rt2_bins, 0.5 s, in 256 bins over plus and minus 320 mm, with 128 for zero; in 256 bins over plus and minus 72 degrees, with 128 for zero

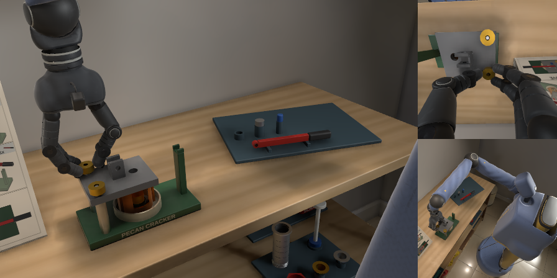R 580 389 128, 0 0 -100, 6 100 0, 18, tips 0 -21 176, 15 20 177, -15 18 177. Camera -75 464 481, 79 -40 -46, -47 -88 -4

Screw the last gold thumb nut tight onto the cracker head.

0 130 131 128 128 128 177 219 128 128 128 128 129 128 128 129 128
